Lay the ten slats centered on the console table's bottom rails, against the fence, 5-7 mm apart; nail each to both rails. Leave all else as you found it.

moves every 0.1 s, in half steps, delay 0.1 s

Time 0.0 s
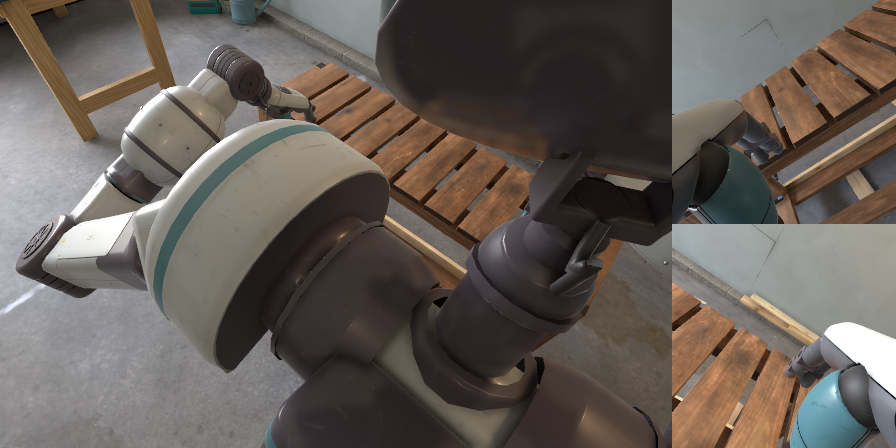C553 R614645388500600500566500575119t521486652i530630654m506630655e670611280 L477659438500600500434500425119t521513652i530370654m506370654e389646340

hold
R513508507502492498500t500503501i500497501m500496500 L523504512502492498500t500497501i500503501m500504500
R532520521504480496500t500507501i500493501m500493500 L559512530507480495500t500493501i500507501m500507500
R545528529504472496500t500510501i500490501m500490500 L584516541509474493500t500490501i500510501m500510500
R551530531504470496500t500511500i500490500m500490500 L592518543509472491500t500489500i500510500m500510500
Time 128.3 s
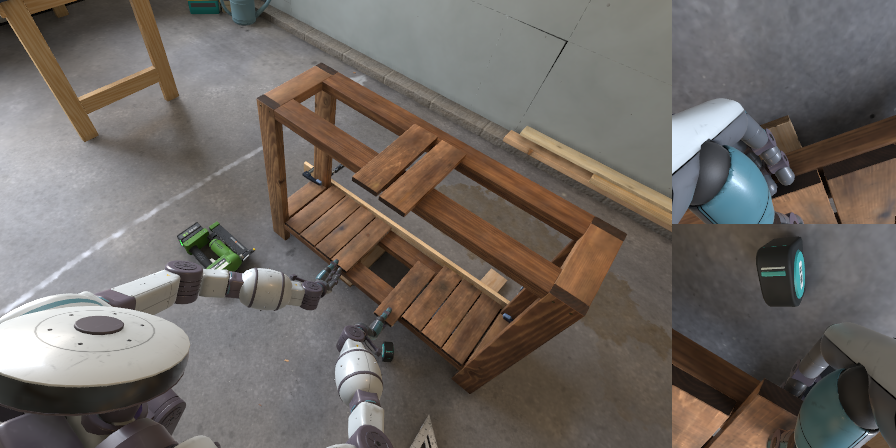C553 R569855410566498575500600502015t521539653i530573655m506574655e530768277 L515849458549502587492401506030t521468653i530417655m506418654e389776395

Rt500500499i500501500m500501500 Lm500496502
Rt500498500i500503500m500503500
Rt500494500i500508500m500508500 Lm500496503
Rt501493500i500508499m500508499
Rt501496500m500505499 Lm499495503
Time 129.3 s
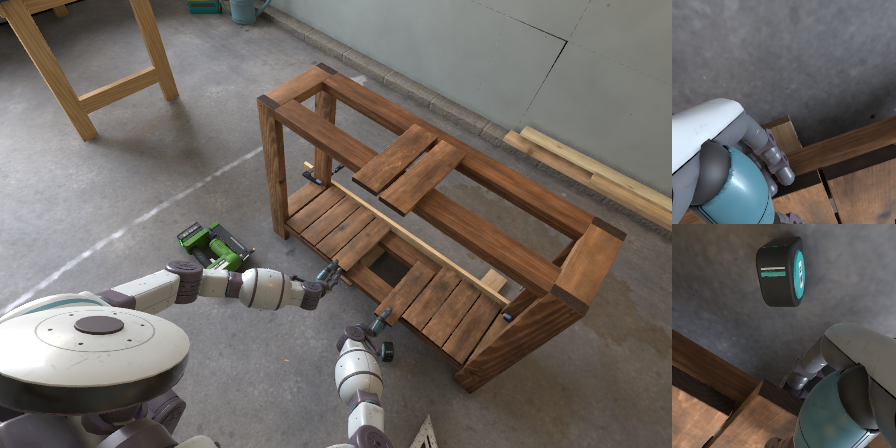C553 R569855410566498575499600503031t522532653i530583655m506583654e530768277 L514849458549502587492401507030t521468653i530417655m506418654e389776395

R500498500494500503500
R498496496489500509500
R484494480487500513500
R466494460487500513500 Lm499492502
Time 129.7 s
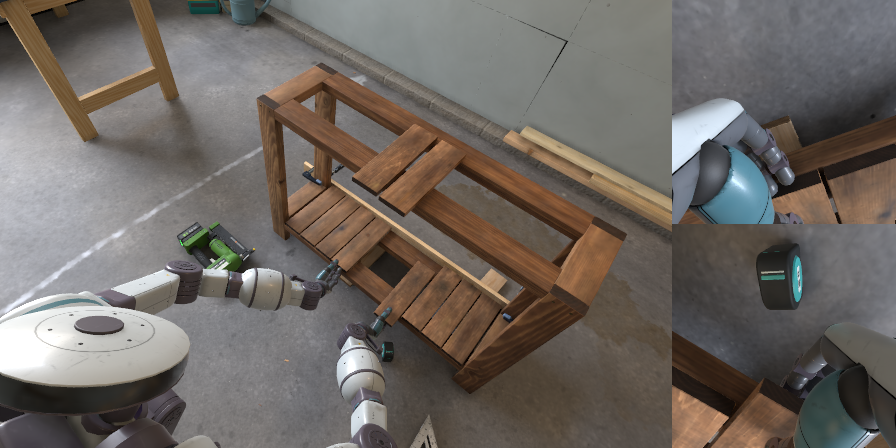C553 R568855409566504575497600498031t522532653i530583655m506584654e532766277 L514849458549502587492401507030t521468653i530417655m506418654e389776395

R453498445491500507500
R450498441496502502500e513500453
R468490457503512492500e499510472
R496478476506522484500e484520494 Lm500492503
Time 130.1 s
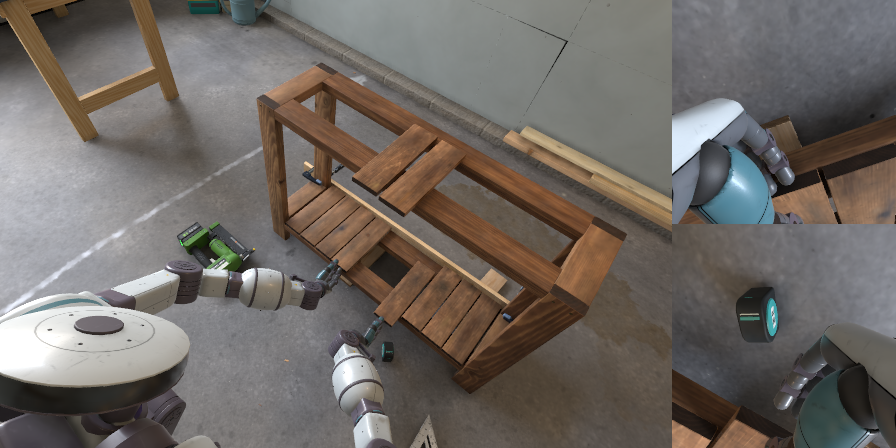C553 R559854397566512574491599491031t522532653i530583655m506584654e537764269 L514849458549502587492401507031t521468653i530417655m506417654e389776395

R505474486506528482500e477526508
R505474486508528483500e479522512
R503482492505518488500e485514511
R502494496503506494500
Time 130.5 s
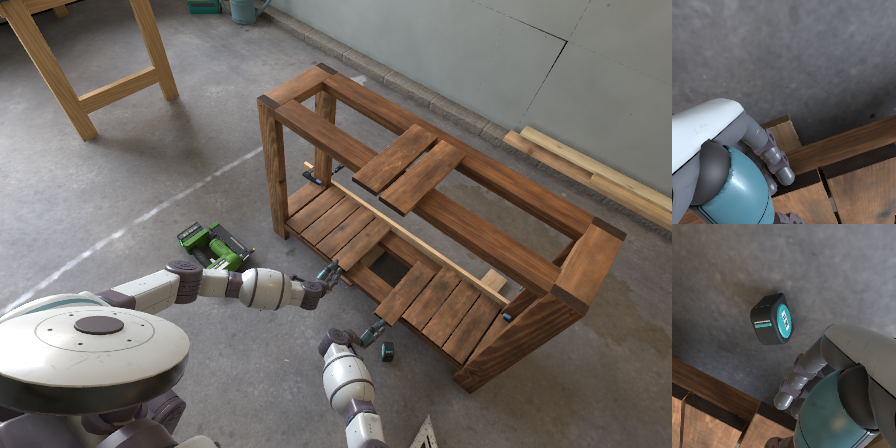C553 R560848393579501561502600497031t522532653i530583655m506584654e534768269 L514849458549502587492401507031t521468653i530417655m506417654e389776395

R500500500 Lm499492504
hold
hold
hold
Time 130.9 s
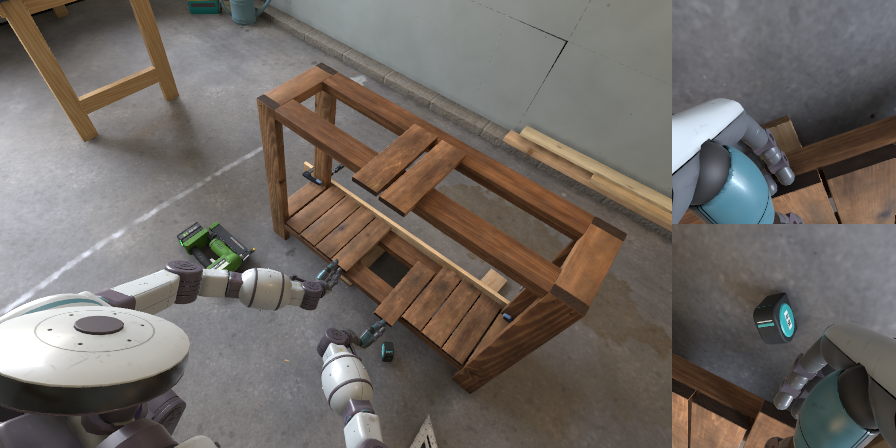C553 R560848393580499560503600497031t522532653i530583655m506584654e533768269 L514849458549502587492401507031t521468653i530417655m506417654e389776395

R502502500
R502504502
Lm500491503
R500502500
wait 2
R497502514509500511500
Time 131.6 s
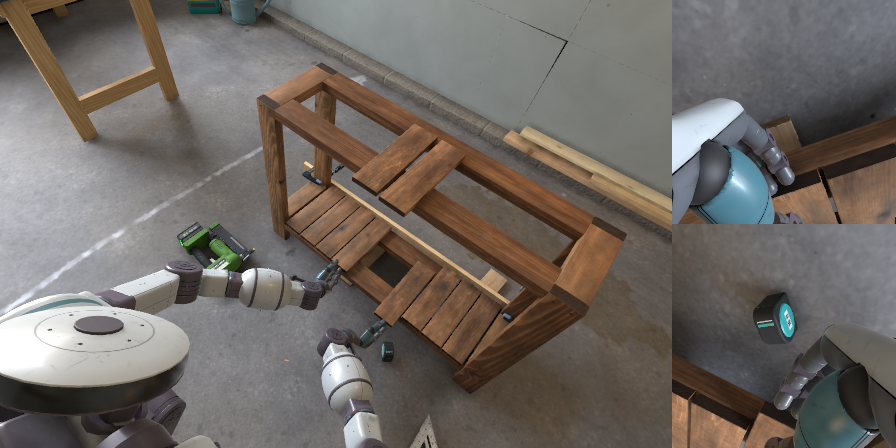C553 R560848393580499560503600497031t522532653i530583655m506584654e533769269 L514849458549502587492401507031t521468653i530417655m506417654e389776395

R495504528516500520500
R500504524511500513500 Lm499490503
R505502515504500504500
R511500513
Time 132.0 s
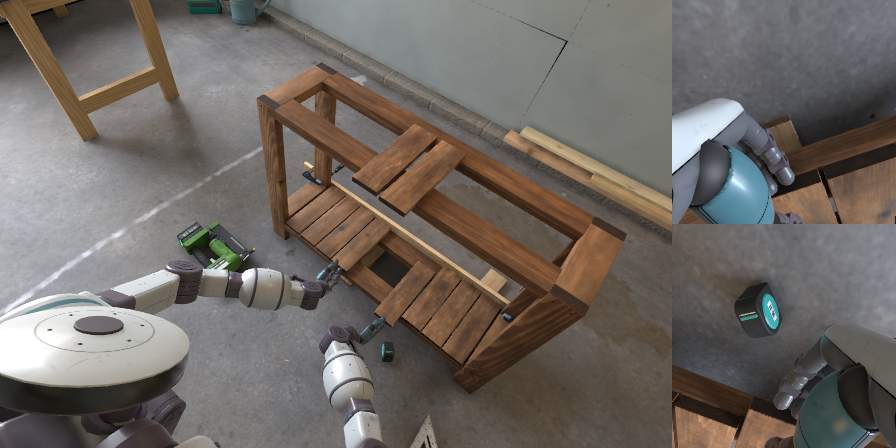C553 R560849397580502560495600505031t522532653i530583655m506584654e532769270 L514849458549502587492401507031t521468653i530417655m506417654e389776395

R518500520
R522502524
R520502524
R518502522
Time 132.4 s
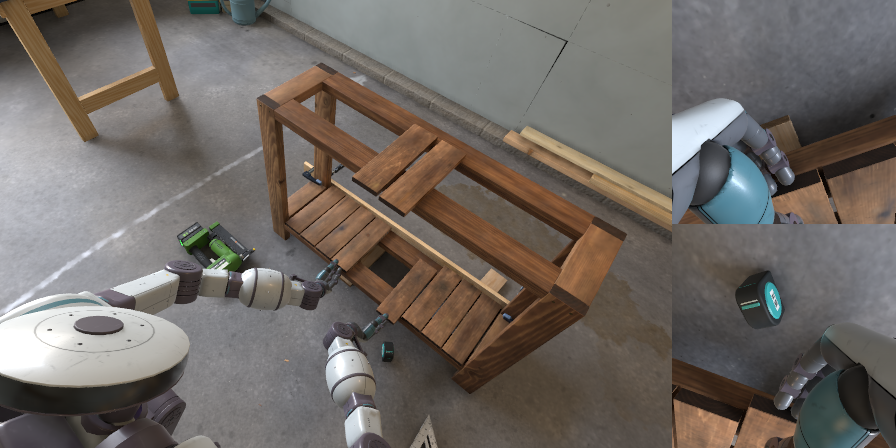C553 R563849401580502560494600505031t522532653i530583655m506583654e531769273 L514849458549502587492401507031t521468653i530417655m506417654e389776395

R518500522 Lm500490504
R513500513
hold
hold
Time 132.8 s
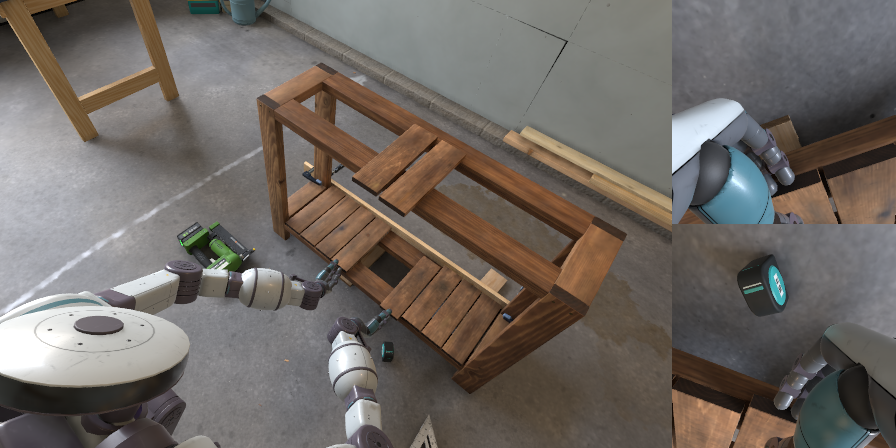C553 R566849405580502560494600505030t522532653i530583655m506583654e530768277 L514849458549502587492401507031t521468653i530417655m506417654e389776395

hold
R498500498 Lm499490504
R496500496498500498500
R501500494495500493500
R505500494493500491500
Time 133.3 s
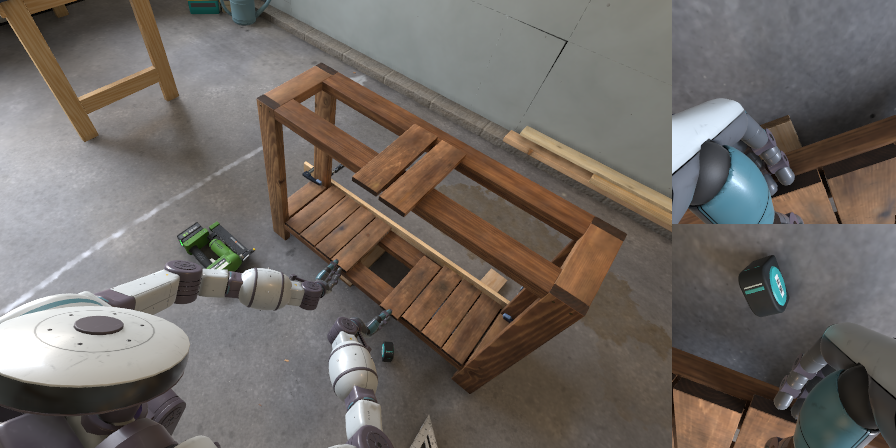C553 R566848405580501560495600504031t522532653i530583655m506583654e531768277 L514849458549502587492401507031t521468653i530417655m506417655e389776395

R506500497495500493500
R506500503
R509500509
R511502513
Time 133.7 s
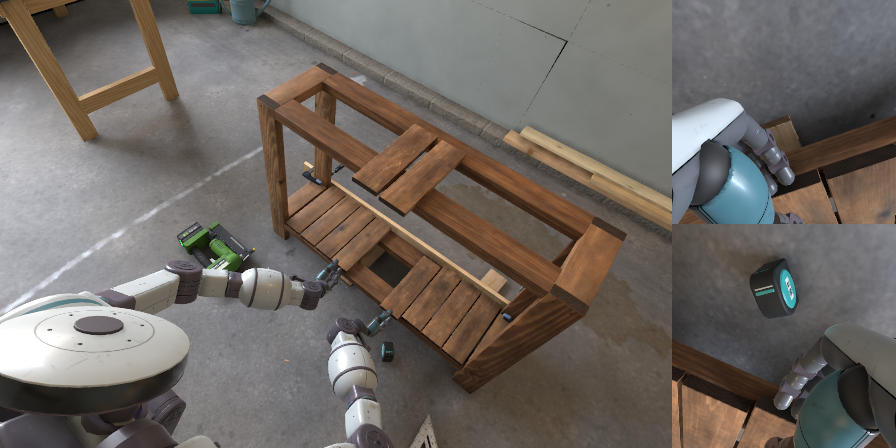C553 R567848404580500560499600501031t522532653i530583655m506583654e530768278 L514849458549502587492401507031t521468653i530417655m506417655e389776395

R511502515500500502500
R511502513
R507500509
hold
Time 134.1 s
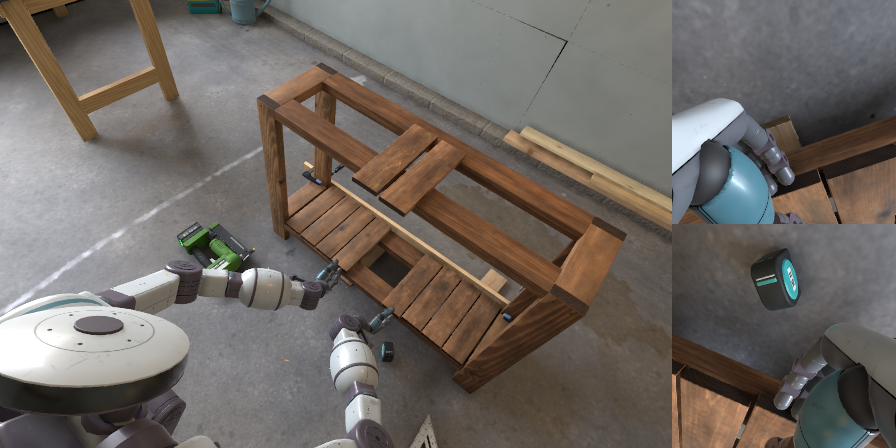C553 R569848407580501560499600501030t522532653i530583655m506583654e530768280 L514849458549502587492401507031t521468653i530417655m506417655e389776395

hold
R500502500 Lm499489503
hold
R498502496
R497502494
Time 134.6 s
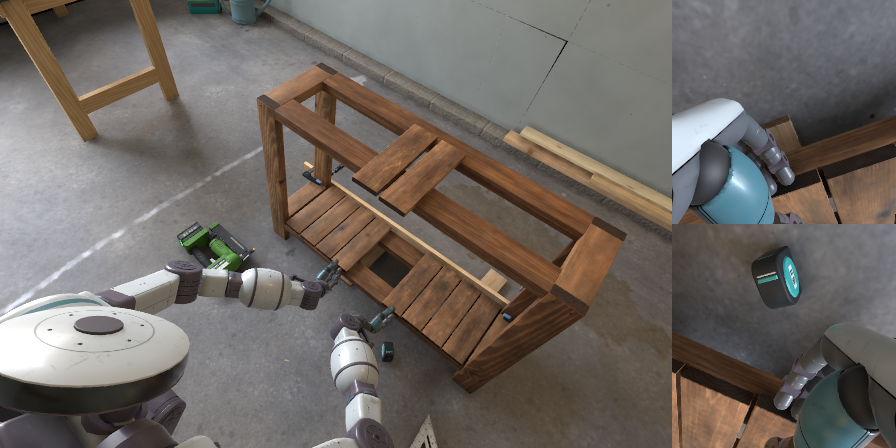C553 R570848408580501560498600501030t522532653i530583655m506583654e530767281 L514849458549502587492401507031t521468653i530417655m506416654e389776395

R503502490497500494500e504496502
R509502491491500489500 Lm500490504
R510500497
R508500505
